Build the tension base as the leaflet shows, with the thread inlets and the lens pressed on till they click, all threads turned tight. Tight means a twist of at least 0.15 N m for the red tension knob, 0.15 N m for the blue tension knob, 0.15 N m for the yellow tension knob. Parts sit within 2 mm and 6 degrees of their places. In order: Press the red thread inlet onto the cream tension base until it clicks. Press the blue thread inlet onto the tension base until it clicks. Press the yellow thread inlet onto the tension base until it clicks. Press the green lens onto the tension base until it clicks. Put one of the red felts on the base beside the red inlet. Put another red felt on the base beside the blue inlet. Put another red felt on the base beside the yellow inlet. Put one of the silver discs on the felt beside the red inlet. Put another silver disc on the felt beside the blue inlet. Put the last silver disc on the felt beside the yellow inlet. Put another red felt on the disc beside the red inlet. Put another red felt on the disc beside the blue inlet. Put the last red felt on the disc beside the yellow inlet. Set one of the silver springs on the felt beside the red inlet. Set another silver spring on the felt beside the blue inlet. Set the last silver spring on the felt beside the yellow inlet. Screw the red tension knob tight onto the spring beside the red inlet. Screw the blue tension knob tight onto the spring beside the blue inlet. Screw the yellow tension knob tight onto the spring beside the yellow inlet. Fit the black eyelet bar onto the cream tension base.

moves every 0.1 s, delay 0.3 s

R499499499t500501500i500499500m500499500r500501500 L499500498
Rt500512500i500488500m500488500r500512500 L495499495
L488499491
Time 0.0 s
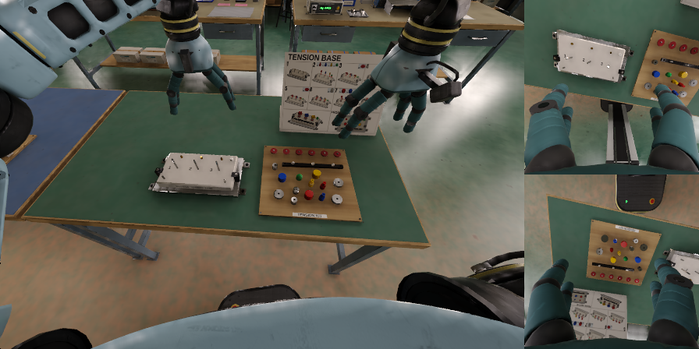C555 R556565328499600500401499488112t519434631i519566631m481566631r481434631e604508268 L467570353500600500599500513112t519566631i519434631m481434631r481566631e420532294

Rt500511500i500489500m500489500r500511500 L476499482
Rt500510499i500490499m500490499r500510499 L464500473
Rt500511500i500490500m500490500r500510500 L453500465
Rt500511500i500489500m500489500r500511500 L445499459
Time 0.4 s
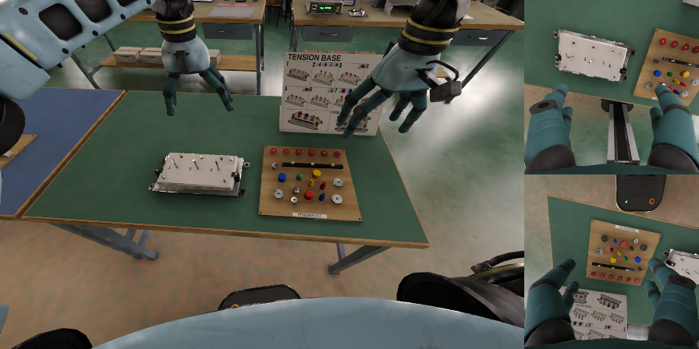C555 R556565328499600500401499488095t519445631i519556632m481556632r481444632e604507268 L464570351500600500599500512112t519566631i519434631m481434631r481566631e418532293

Rt500512500i500489500m500489500r500511500 L441499456
R500500498t500512500i500489500m500489500r500511500 L440499455
Rt500512500i500489500m500489500r500511500 L440500455
Rt500512500i500489500m500489500r500511500 L440500455
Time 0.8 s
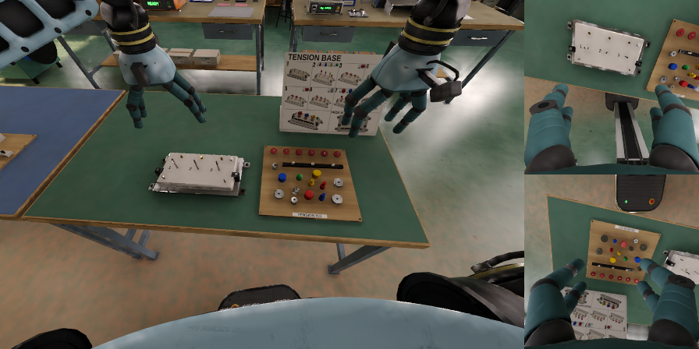C555 R556565328499600500401499488071t519457631i519545631m481545631r481455631e604508268 L448570339500600501599500512112t519566631i519434631m481434631r481566631e402534285

Rt500512500i500488500m500488500r500512500 L439500454
Rt500511500i500488500m500488500r500512500 L439499454
Rt500506500i500488500m500488500r500512500 L443499457
Rt500504500i500494500m500494500r500506500 L448500460
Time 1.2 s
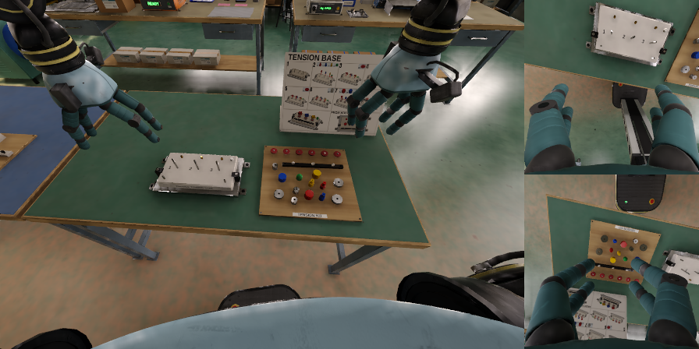C555 R556565328499600500401499488044t519472631i519532632m481532632r481468632e604508268 L427570324500600501599500512112t519566631i519434631m481434631r481566631e385538268

Ri500498499m500498499r500502499 L458500468
Rt500506498i500493497m500493497r500507497 L469500476
Rt500501500i500498500m500498500r500502500 L481499485
Rt500499500
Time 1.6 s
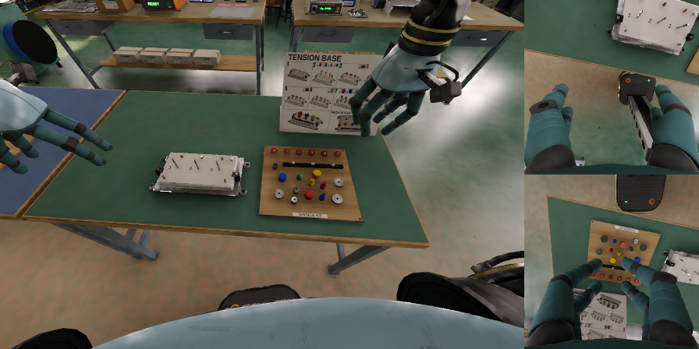C555 R556565328499600500401499488024t519481631i519521632m481521632r481479632e605508269 L408570310501600501599499513112t519566631i519434631m481434631r481566631e376544249

Ri500501501m500501501r500499501 L497499497
hold
hold
hold
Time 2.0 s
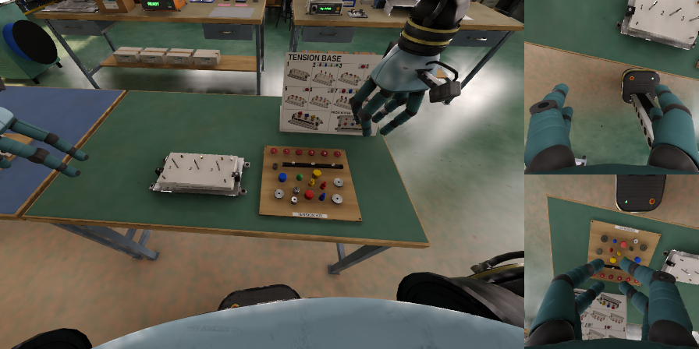C555 R556565328499600500401499488020t519482631i519519631m481519631r481481631e604508269 L401570305500600500599500512112t519566631i519434631m481434631r481566631e374547241

hold
hold
R501499498 L501499498
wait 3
L501499499
hold
B500501500
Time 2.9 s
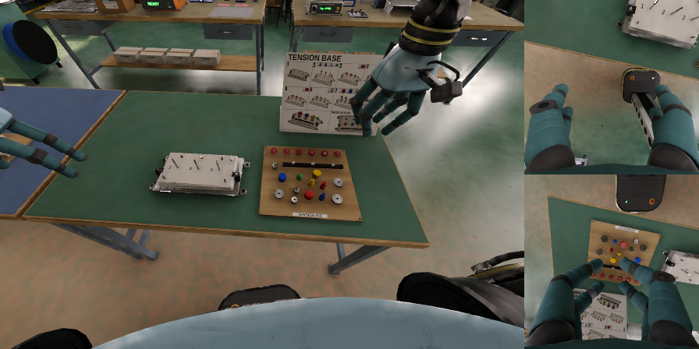C555 R556565328499600500401499488021t519481631i519519631m481519631r481481631e605508268 L401570305500600500599500513112t519566631i519434631m481434631r481566631e374547241

B503506497
B509515493
B515525488
B521535484
B525543481
B529548478
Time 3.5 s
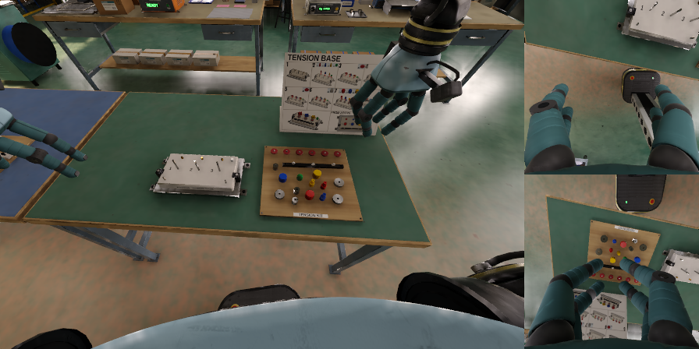C555 R556565328499600500401499488021t519481631i519519631m481519631r481481631e603508269 L400569305499600500599501513112t519566631i519434631m481434631r481566631e372547242

B532552476
B533554474
B533555474
B532553475
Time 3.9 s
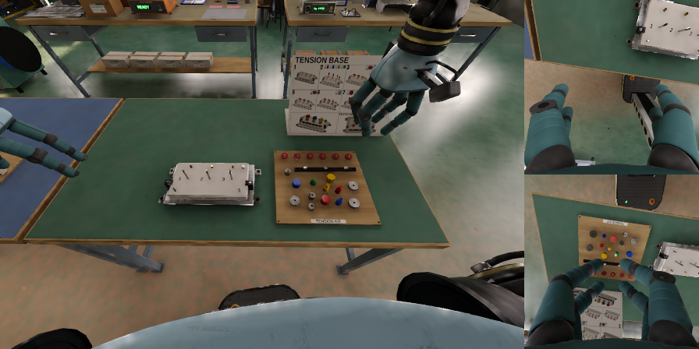C555 R556565328500600500401500488021t519481631i519519631m481519631r481481631e604508269 L401570305500600500599500513112t519566631i519434631m481434631r481566631e374547242

B530550477
B527545479
B522538482
B517529486
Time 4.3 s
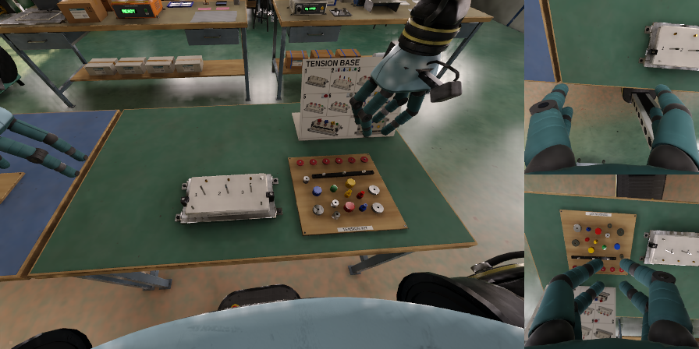C555 R556565328500600500401500488021t519481631i519519631m481519631r481481631e605508268 L401570305500600500599500513112t519566631i519434631m481434631r481566631e374547241

B512520491
B506510496
hold
hold
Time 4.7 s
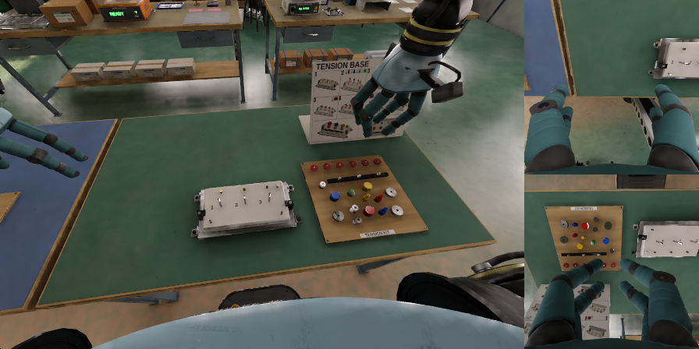C555 R557565328500600500401500488021t519481631i519519631m481519631r481481631e606508268 L401570305500600500599500513112t519566631i519434631m481434631r481566631e375547241

B500500500
R502499500
R506499502501499499500
R515497503502498499500e504501492
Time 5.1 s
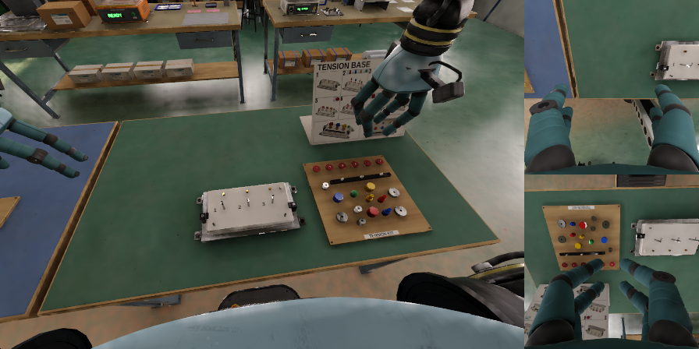C555 R557565328499600500401499488021t519481631i519519631m481519631r481481631e605508268 L401569305500600500599500512112t519566631i519434631m481434631r481566631e374547241

R527496503504497499500e507501486
R537495503505495499500e509502481
R545495503505494499500e512505477
R552496502505492499500e514508474
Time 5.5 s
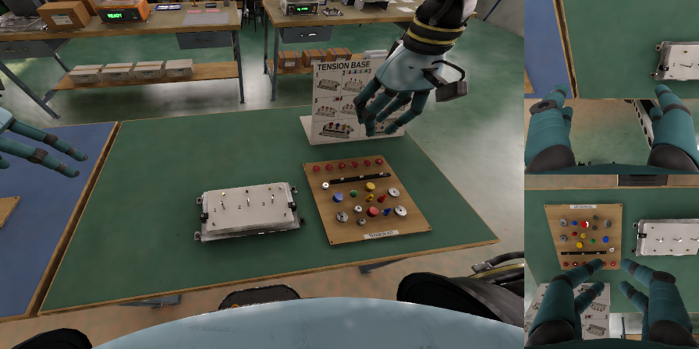C555 R559565328500600501401500487021t519481631i519519631m481519631r481481631e606508267 L401570305500600500599500513112t519566631i519434631m481434631r481566631e374547241

R558498499505491499500e516511470
R563501495505489499500e517515468
R565507491505486499500e518520467
R564514488504483499500e519526469
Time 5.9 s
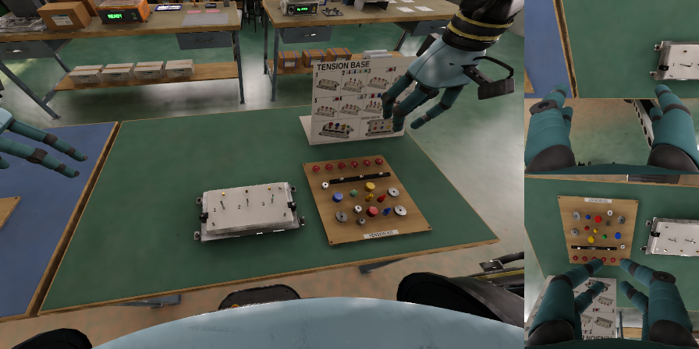C555 R573563330500600507402501480021t519481631i519519631m481519631r481481631e610510259 L401569305500600500599500513112t519566631i519434631m481434631r481566631e374547241

R560522486504480499500e519531471
R554530485503476500500e518536475
R546538485502472501500e517540480
R536545487501469501500e516544486
